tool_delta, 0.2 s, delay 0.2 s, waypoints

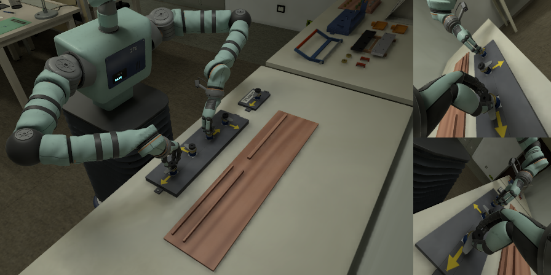R -147 741 749, -1 100 0, 52 1 86, 17, tips 12 25 103, 20 55 105, 5 54 104. L -25 742 924, 1 100 1, 26 -1 97, 17, tips 13 -25 104, 19 -55 105, 6 -56 105. Base. Camera 795, -3 65 76, 100 5 0

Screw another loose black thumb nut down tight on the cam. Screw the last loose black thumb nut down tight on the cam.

R503501501500500586486t503508498i499493498m500495499 L497500501501500586486t499495498i500503499m500505499 B500500500
